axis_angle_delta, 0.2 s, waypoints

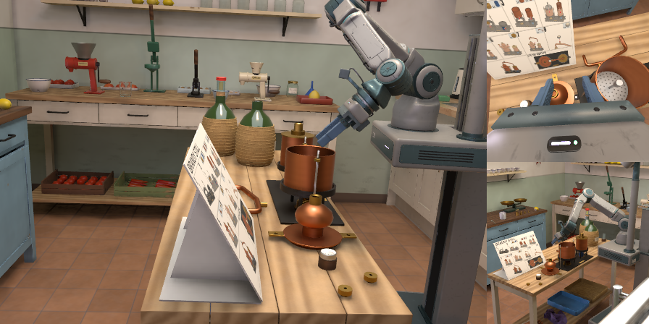R 411 439 1008, 70 -2 -72, -2 -100 0, 54. Base. Camera 543 1585 1231, 5 -97 -25, -100 -7 5

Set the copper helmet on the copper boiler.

position: -0.5 3.9 -4.5; rotation: -0.01 -0.12 0.99 6.0
base: 0.0 0.0 0.0
